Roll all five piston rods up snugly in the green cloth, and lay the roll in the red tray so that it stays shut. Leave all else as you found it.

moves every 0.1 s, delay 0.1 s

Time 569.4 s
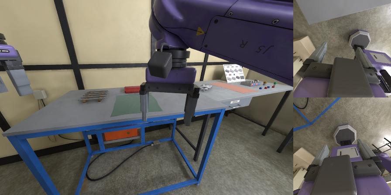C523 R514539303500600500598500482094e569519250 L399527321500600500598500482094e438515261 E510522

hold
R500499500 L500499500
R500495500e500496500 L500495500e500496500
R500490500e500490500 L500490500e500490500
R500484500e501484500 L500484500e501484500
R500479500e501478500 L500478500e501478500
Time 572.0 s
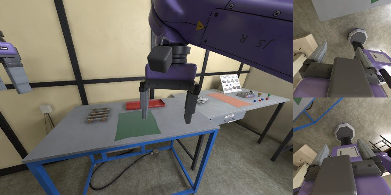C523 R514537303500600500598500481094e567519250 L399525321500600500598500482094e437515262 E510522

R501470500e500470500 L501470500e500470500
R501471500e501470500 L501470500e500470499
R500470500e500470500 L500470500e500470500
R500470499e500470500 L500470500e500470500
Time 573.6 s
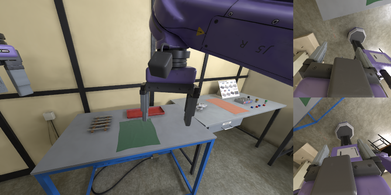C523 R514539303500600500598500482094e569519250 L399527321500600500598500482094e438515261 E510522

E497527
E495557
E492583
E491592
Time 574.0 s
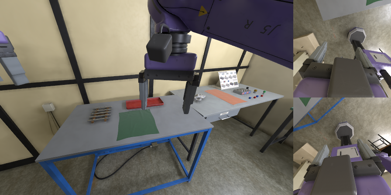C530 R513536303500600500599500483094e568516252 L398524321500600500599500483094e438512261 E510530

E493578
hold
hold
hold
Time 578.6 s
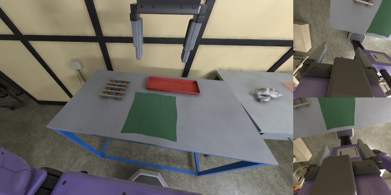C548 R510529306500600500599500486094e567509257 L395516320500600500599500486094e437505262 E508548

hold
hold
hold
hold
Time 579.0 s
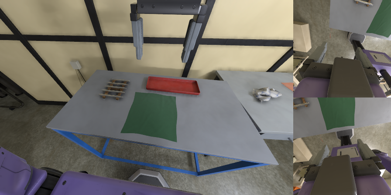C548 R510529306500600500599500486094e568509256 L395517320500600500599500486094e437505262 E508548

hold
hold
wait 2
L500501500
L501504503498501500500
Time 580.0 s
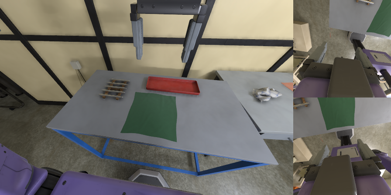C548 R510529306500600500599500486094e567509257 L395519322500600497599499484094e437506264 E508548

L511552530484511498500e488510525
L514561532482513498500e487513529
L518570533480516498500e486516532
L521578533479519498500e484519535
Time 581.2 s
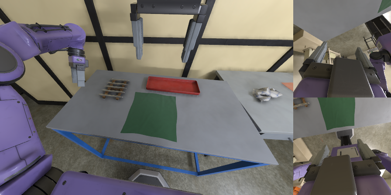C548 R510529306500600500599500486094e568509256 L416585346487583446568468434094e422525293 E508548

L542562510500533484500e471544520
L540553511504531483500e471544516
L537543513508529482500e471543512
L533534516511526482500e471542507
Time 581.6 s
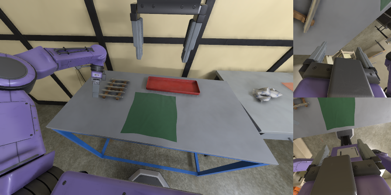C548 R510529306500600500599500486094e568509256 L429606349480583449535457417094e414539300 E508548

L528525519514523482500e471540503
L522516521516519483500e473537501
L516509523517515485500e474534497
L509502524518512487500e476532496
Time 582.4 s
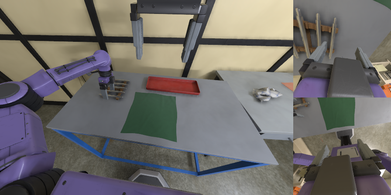C548 R510528306500600500599500486094e567509256 L441615361494598483489482402094e399560301 E508548

L492491516512503496500e487513492
L493492513510502497500e490511494
L495494509507501498500
L497496505
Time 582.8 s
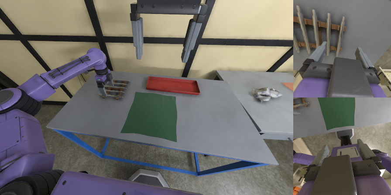C548 R510529306500600500599500486094e568509256 L439613367499600496484496401094e395564298 E508548

hold
L500499501501500500500
L500500500
hold
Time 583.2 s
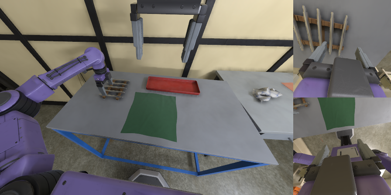C548 R510529306500600500599500486094e567509256 L438612368500600500484500401094e394565298 E508548

hold
R504504502
R509509505500500500494
R519519511
R528528516500500500493
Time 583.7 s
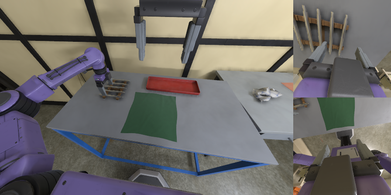C548 R513531308500600500599500486088e570510257 L438612368500600500484500401094e394565298 E508548

R537536522e540514513
R543542525500500500494e545519515
R546545527e546523515
R547547528500500500494e544525514
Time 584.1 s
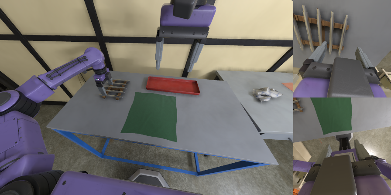C548 R522541314500600500599500486076e579513260 L438612368500600500484500401094e393565298 E508548

R548548528e542526512
R548548528500501500494e539528512
R548548528e537529510
R548548528500501500494e534530510
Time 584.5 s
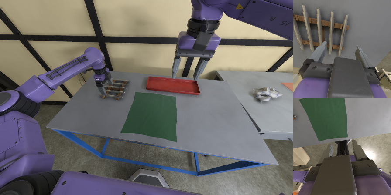C548 R537555322500600500599500485064e592521264 L438612368500600500484500401094e393565298 E508548

R547548528e532531509
R547548528500500500494e529532508
R547548528e527532507
R547548528501500500494e525532506
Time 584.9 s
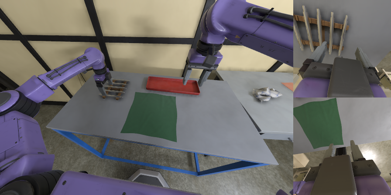C548 R551570331500600499599500485052e603530267 L438612368500600500484500401094e393565298 E508548

R548547528e522532506
R548548527501500499493e520532506
R546550526e517532506
R543552524500500499490e515531506
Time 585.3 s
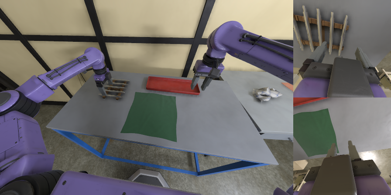C548 R566584339500600500599500485039e610540269 L438612368500600500484500401094e393565298 E508548

R533555519e513529505
R523554513500501500497e511527504
R512546507
R505534503
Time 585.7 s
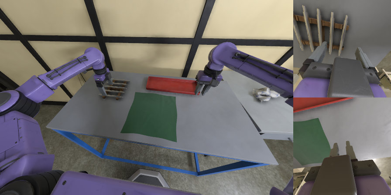C548 R576601345500600499599500484026e614549270 L438612368500600500484500401094e393565298 E508548

R501520501
hold
hold
hold
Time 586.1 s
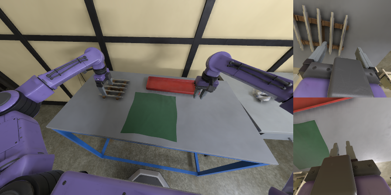C548 R577608346500600500599500484026e615553271 L438612368500600500484500401094e393565298 E508548

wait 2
L500504500500500500484
L500510500500500500463
L500515500
L500519500500500500460
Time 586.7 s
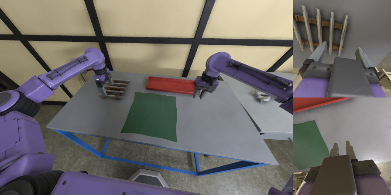C548 R577608346500600500599500484026e615553271 L438613368500600500484500401094e393566298 E508548

L500520501500500500460
L501522501500500500466
L501526500
L501529500500500500497
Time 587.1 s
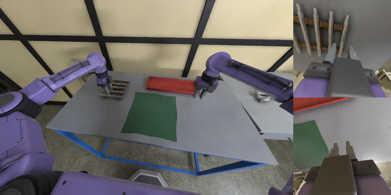C548 R577608346500600500599500484026e615553271 L438618369500600500484500401028e393568298 E508548

L500529500e498513499
L499525500
L500517500
hold
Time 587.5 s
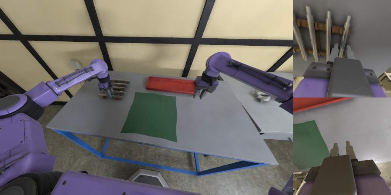C548 R577608345500600500599500484026e615553271 L438627369500600500484500401025e393571298 E508548

hold
L500500499500500500482
hold
hold
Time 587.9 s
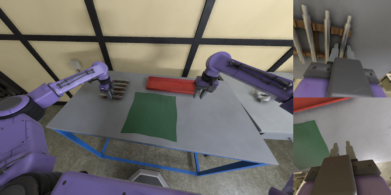C548 R577608346500600500599500484026e615553271 L438629369500600500484500401024e393572298 E508548

L500500500
L500499500
L500494500
L501487500
L505474498
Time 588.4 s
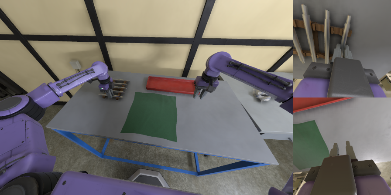C548 R577608345500600500599500484026e615553271 L438629368500600500484500401013e393572298 E508548

L512465495
L528468488e506488504
L545479482e511490508
L558490477e515492511
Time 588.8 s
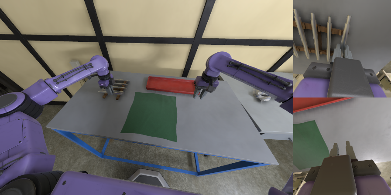C548 R577608346500600500599500484026e615553271 L443620367500600500484500401013e394568298 E508548

L565497475e519494514
L566500473
L567501472
L567502472
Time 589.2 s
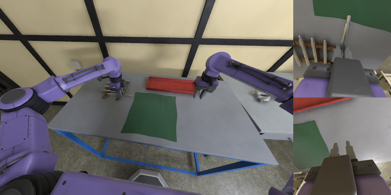C548 R577608345500600500599500484026e615553271 L462619359500600500484500401013e399566302 E508548

L567502472e533494518
L567502473e536495518
L567501473e540496518
L567501473e543495517
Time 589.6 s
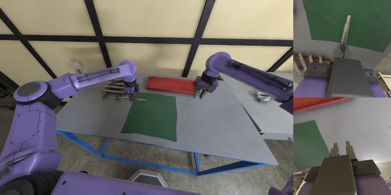C548 R577608345500600500599500484026e615553271 L482620351499600500484500401013e409564308 E508548

L567502472e545495515
L566505473e547495513
L562510474e547499511
L548520480e538507509
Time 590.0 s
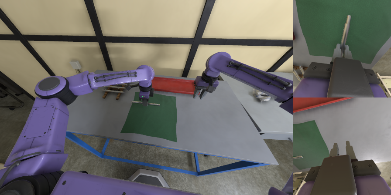C548 R577608346500600500599500484026e615553271 L505621342499600500484500401013e426562313 E508548

L531530487
L515531494
L506527497500500499510
L501517499500500499504
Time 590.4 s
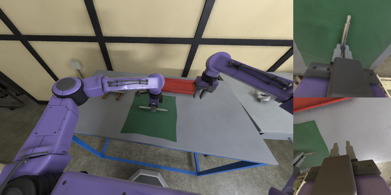C548 R576608346500600500599500484026e615553271 L512629339500600500484500401013e432565315 E508548

hold
hold
hold
hold
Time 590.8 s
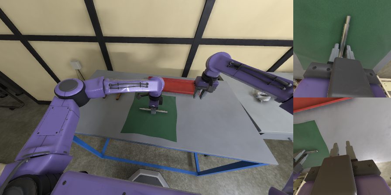C548 R577608346500600500599500484026e615553271 L513632338500600500484500401018e432567315 E508548

hold
hold
L500493500
L499485500
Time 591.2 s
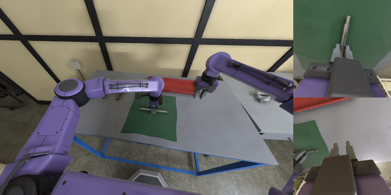C548 R577608346500600500599500484026e615553271 L513632338500600500484500401017e432567315 E508548

L497471502e498487498
L491460505501500500503e492482496
L475462514e480484494
L458472524e468491492
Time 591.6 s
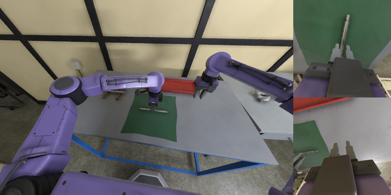C548 R577608346500600500599500484026e615553271 L511624339500600500484500401020e431564315 E508548

L444485532e461499491
L437494536499500501504e460505490
L434499537e461508489
L434501537e462509487
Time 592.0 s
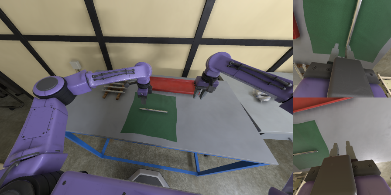C548 R577608346500600500599500484026e615553271 L495618349501600500484500401024e421562312 E508548

L434501537e466508487
L434501537500500500505e469508487
L433501537e473508488
L433501537e477508489
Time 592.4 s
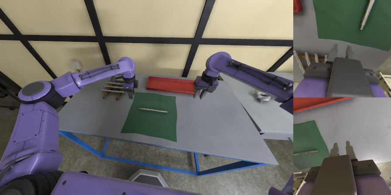C548 R577608346500600500599500484026e615553271 L475619360500600500484500401029e410565309 E508548

L434500537e481507490
L435500537501500501504e487507494
L437500535e490507495
L442501532
